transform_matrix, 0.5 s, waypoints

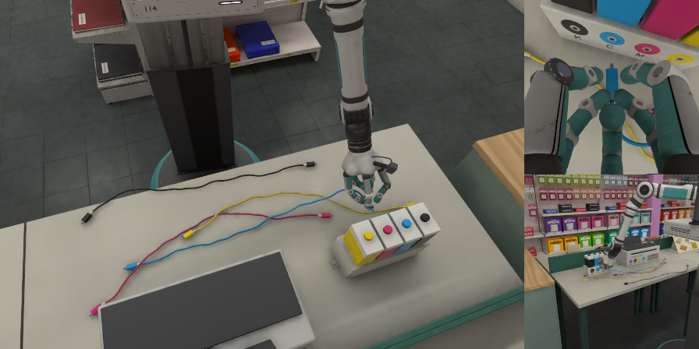R 554 440 83, 58 14 -80, -37 -83 -41, 24, tips 0 -29 146, 27 -9 146, 7 7 145, 13 -17 93, -8 -3 145. Camera 920 45 897, -51 13 -85, 19 98 4
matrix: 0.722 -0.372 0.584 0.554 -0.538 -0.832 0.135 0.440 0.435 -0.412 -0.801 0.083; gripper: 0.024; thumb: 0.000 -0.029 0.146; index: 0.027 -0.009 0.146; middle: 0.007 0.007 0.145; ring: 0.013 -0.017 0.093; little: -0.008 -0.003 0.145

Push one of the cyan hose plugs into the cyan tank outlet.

matrix: 0.502 -0.437 0.747 0.564 -0.736 -0.669 0.103 0.455 0.455 -0.601 -0.657 0.068; gripper: 0.009; thumb: 0.000 -0.029 0.147; middle: 0.001 0.001 0.140; little: 0.000 0.001 0.140
